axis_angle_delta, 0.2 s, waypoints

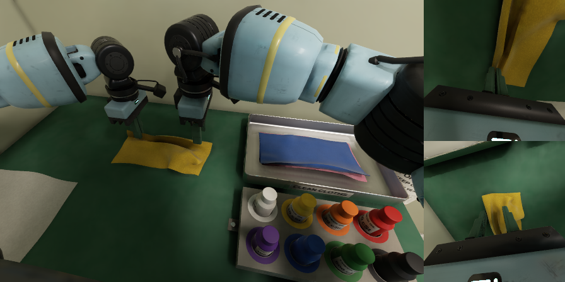R 531 99 74, -1 0 -100, -100 0 1, 35. L 548 284 24, -7 1 -100, -100 0 7, 2. Base. Head 10 48. Camera 224 14 397, 66 12 -74, 17 -98 0

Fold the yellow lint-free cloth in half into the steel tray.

right position: 0.3 0.0 -0.6; rotation: 0.03 -0.99 0.12 0.1
left position: 0.0 0.0 -0.1; gripper: 0.0
base: 0.0 0.0 0.0
head: -0.1 0.0
